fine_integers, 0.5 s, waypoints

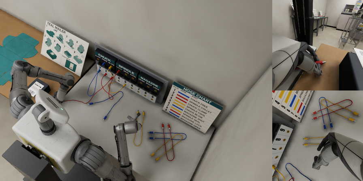R 514 -220 130, 48 69 -55, 18 -68 -71, 11, tips 16 31 122, 18 70 123, 7 47 80, -11 43 71. L 356 388 3, -39 51 -77, 79 62 1, 0, tips 18 -38 121, 20 -62 123, 7 -47 71, -11 -45 63. Base. Camera -206 -545 1715, 50 22 -84, 52 -85 8
51366,-21968,13005,-22268,435,-6701,1128,1648,3113,12217,1802,7031,12323,661,4691,7996,-1071,4316,7116,35572,38765,293,-10863,-22406,-4096,0,1770,-3811,12126,2039,-6177,12306,668,-4674,7065,-1073,-4465,6255,0,0,0

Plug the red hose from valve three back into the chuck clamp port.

51380,-21959,12998,-22263,438,-6699,1115,1631,3111,12222,1808,7021,12318,652,4710,8026,-1073,4355,7060,35445,38728,3169,-10862,-22383,-4058,51,1769,-4412,12040,2025,-5582,12106,668,-4775,6765,-1076,-4636,5982,8,-3,0
